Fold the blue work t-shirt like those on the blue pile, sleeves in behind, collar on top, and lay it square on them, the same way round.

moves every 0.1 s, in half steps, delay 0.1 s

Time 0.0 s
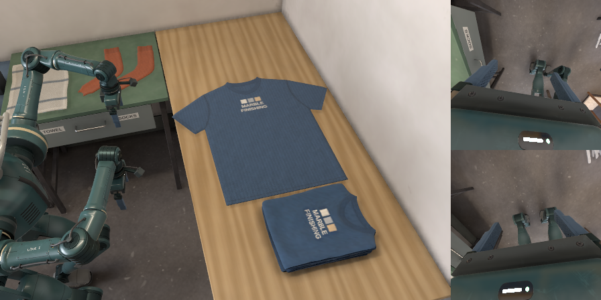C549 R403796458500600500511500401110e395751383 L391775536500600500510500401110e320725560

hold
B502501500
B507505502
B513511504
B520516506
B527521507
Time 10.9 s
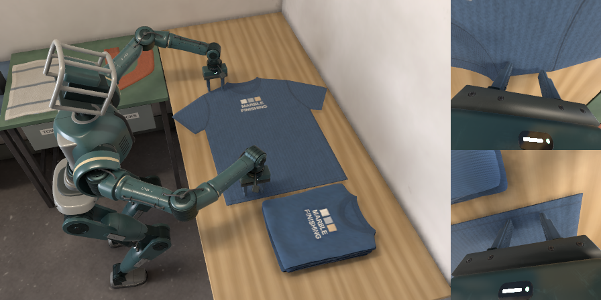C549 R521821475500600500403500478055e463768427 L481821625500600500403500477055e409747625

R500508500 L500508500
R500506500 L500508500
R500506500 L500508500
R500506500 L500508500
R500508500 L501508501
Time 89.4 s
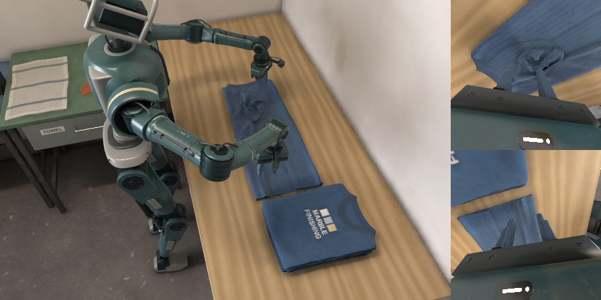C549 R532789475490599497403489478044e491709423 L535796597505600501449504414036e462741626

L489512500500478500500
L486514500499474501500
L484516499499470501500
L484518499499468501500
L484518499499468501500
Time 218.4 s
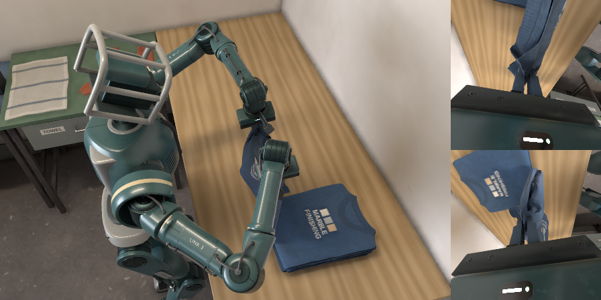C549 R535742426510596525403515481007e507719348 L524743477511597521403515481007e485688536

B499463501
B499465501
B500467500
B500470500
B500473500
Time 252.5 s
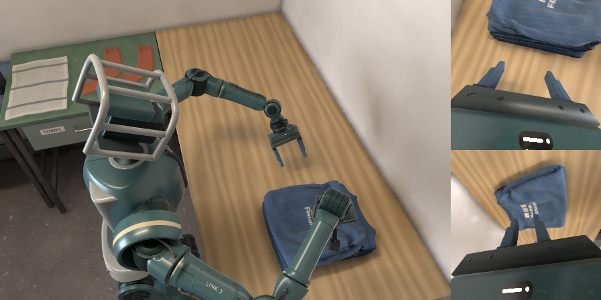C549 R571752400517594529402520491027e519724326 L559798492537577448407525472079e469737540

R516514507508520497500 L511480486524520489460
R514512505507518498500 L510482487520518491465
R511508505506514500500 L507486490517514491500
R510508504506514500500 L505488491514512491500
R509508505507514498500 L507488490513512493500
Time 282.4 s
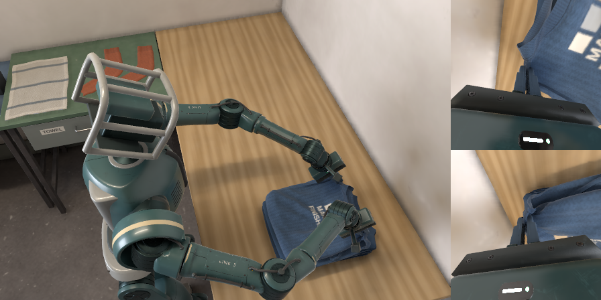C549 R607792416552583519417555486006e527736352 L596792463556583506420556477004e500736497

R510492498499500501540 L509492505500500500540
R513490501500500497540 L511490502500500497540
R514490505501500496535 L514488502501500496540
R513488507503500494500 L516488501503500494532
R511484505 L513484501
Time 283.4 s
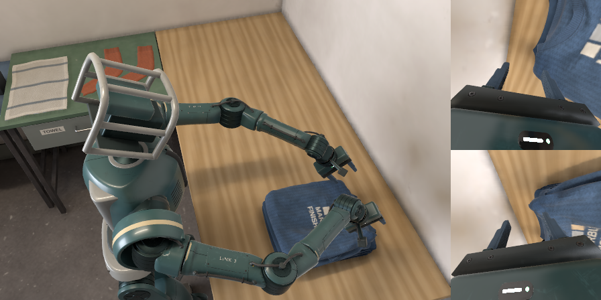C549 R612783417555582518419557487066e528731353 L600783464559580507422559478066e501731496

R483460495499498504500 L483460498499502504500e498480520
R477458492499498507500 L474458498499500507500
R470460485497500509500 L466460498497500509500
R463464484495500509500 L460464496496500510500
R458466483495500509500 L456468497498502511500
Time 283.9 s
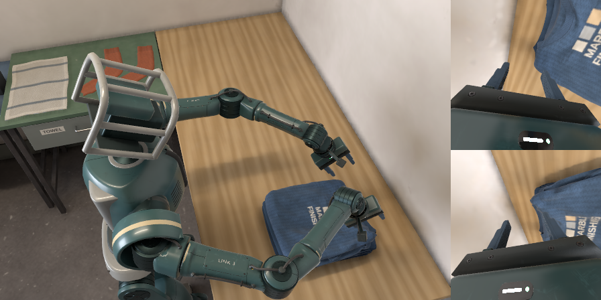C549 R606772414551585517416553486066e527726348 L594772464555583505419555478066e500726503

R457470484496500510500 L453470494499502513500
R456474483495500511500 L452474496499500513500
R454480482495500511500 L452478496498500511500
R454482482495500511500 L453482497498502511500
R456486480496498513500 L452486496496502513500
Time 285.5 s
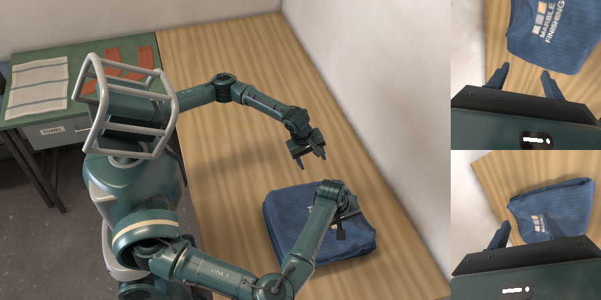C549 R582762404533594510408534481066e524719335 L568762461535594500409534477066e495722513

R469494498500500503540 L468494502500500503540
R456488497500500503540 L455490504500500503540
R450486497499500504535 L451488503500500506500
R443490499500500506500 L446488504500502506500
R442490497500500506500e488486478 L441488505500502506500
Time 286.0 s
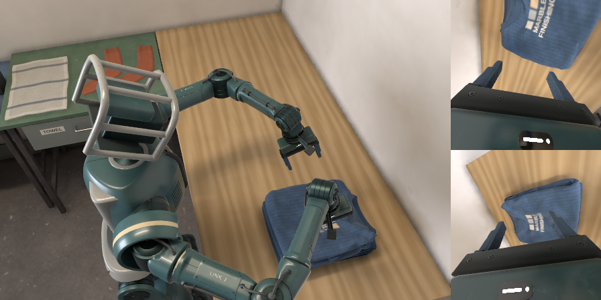C549 R574760403531595509407532480093e522719332 L560761462533594500408532477097e493720518

R436486498500500506500e488488478 L435488505499500507500
R432484496500500508500e490492482 L432486505500500508500
R432488496500500508500e488492481 L432488505500500508500
R435488496499500507500e490494482 L432486505500500506500
R435486496499498507500e491496486 L434486506500500506500
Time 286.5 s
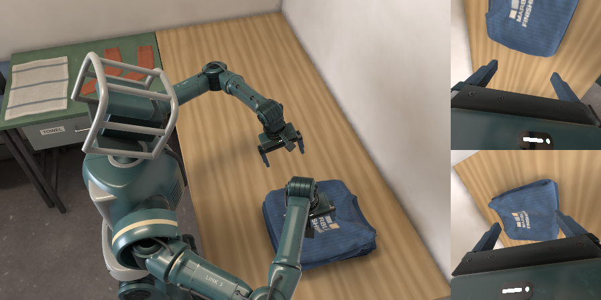C549 R557757402526596509406527481110e519716326 L543757463528596500406527478110e488718525

R436486498499498507500e491492486 L437486506502500507500
R442490497500500506500 L442490503500500508500
R448490497500500506500 L448490503
R455488499500500506500 L455490504500502506500
R463492498500500506500 L462494503
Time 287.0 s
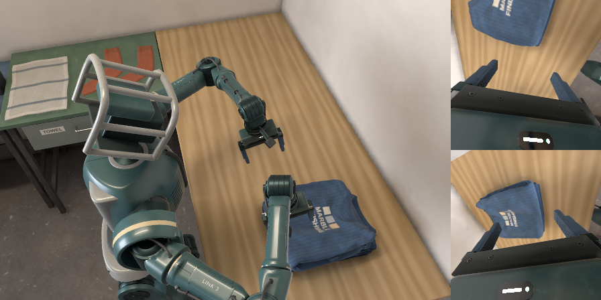C549 R541754401521597509405522480110e517715323 L527753464523597500405522478110e483717530

R479496499 L477496501500500503500
hold
hold
hold
hold
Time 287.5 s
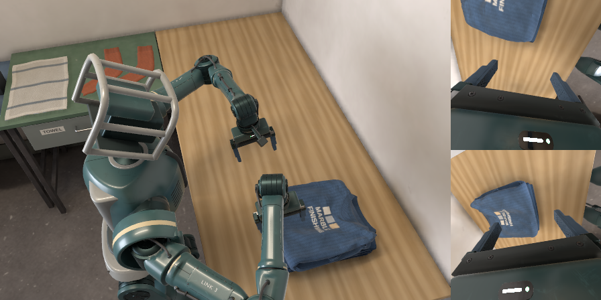C549 R536753400518598509404520480110e516714322 L522753464521598500405520478110e482717532

hold
hold
hold
hold
hold
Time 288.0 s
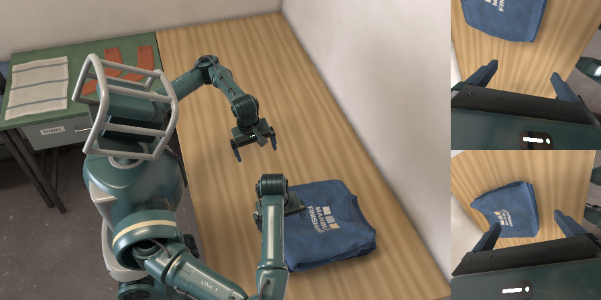C549 R536753400518598509404520480110e516714322 L522753464521598500405520478110e482717532

hold
hold
hold
hold
hold
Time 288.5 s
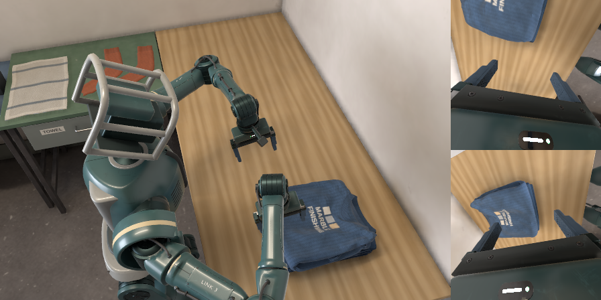C549 R536753400518598509404520480110e516714322 L522753464521598500405520478110e482717532

done
